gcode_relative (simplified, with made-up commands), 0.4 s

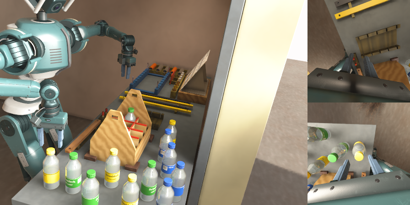R 291 -369 953, 0 0 -100, -97 -25 0, 56. L 322 360 1006, 0 0 -100, 86 -51 0, 32. Base. Camera 801 -1150 1539, -17 90 -40, 96 24 12

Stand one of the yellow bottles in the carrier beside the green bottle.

T1 G91 G1 X-0.1 Y-2.2 Z-6.6
